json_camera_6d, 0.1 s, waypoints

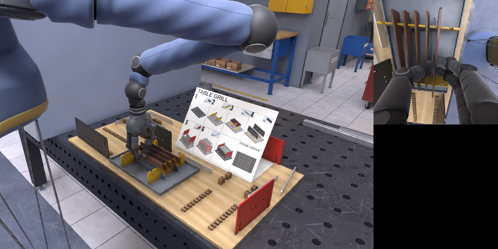R -176 110 1167, 2 88 48, -67 37 -64, 0, tips 0 -12 176, 15 10 178, -15 9 178. Base. Camera 725, 2 -90 -44
{"arm": {"position": [-0.176, 0.110, 1.167], "rotation": [0.742, 0.307, -0.597, -0.671, 0.370, -0.643], "gripper": 0.000, "thumb": [0.000, -0.012, 0.176], "index": [0.015, 0.010, 0.178], "middle": [-0.015, 0.009, 0.178]}, "base": [0.000, 0.000, 0.000]}

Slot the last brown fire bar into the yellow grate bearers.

{"arm": {"position": [-0.176, 0.121, 1.172], "rotation": [0.736, 0.313, -0.601, -0.677, 0.365, -0.639], "gripper": 0.000, "thumb": [0.000, -0.001, 0.172], "index": [0.015, 0.002, 0.175], "middle": [-0.015, 0.000, 0.175]}, "base": [0.000, 0.000, 0.000]}
